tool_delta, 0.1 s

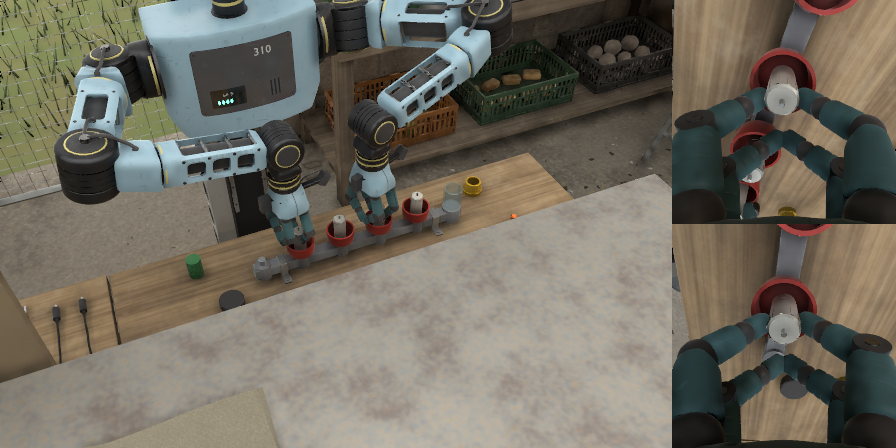R -116 888 864, 0 100 0, 51 0 -86, 16, tips 18 -16 130, 19 16 130, -19 5 126, -19 -5 126. L 43 888 919, 0 100 0, 67 0 -74, 17, tips 19 15 130, 19 -18 131, -19 -6 127, -19 4 126. Base. Camera 1783, -2 70 71, 100 3 0

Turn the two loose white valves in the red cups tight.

R502490499500500567485t500532480i500455464m500469474r500532474 L503489500500500564485t500481492i500529486m500515492r500485492 B500500500
